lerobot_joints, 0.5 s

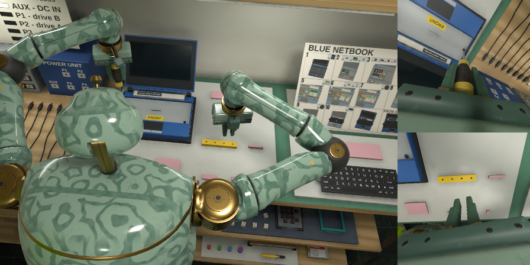R joints 114 66 -79 130 147 -125 99, 411 -271 973, 5 1 -100, 17 -99 0, 13. L joints 126 22 -95 81 149 -119 -65, 561 103 1023, 0 1 -100, -26 96 1, 29. Torso joints 206. Base. Camera -251 -205 1842, 60 2 -80, 8 -100 3
{"right_j1.pos": 113.8, "right_j2.pos": 66.4, "right_j3.pos": -79.5, "right_j4.pos": 129.9, "right_j5.pos": 146.6, "right_j6.pos": -125.0, "right_j7.pos": 99.1, "right_grip.pos": 12, "left_j1.pos": 125.8, "left_j2.pos": 22.0, "left_j3.pos": -94.9, "left_j4.pos": 80.9, "left_j5.pos": 149.0, "left_j6.pos": -119.0, "left_j7.pos": -65.4, "left_grip.pos": 26, "t1.pos": 206.2, "forward.pos": 0.0, "left.pos": 0.0, "turn_left.pos": 0.0}

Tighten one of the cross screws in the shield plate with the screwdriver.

{"right_j1.pos": 114.3, "right_j2.pos": 66.4, "right_j3.pos": -79.4, "right_j4.pos": 130.0, "right_j5.pos": 147.1, "right_j6.pos": -125.3, "right_j7.pos": 99.5, "right_grip.pos": 12, "left_j1.pos": 136.7, "left_j2.pos": 21.0, "left_j3.pos": -110.5, "left_j4.pos": 82.4, "left_j5.pos": 153.4, "left_j6.pos": -105.1, "left_j7.pos": -16.9, "left_grip.pos": 0, "t1.pos": 204.4, "forward.pos": 0.0, "left.pos": 0.0, "turn_left.pos": 0.0}
